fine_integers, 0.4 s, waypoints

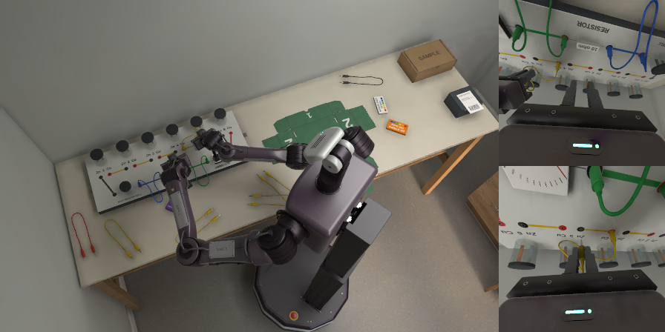R 697 -56 953, 62 -17 -77, 26 96 0, 11. L 682 122 1015, 59 -24 -77, 38 93 0, 20. Base. Camera -95 577 2612, 28 -36 -89, -79 -62 0
69730,-5606,95296,3244,24310,-1224,1091,68162,12222,101484,4732,24056,-1737,1989,0,0,0

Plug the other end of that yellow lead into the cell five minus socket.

69708,-5442,94051,3205,24311,-1201,0,68202,12438,101469,4723,24063,-1758,1989,2,-2,4
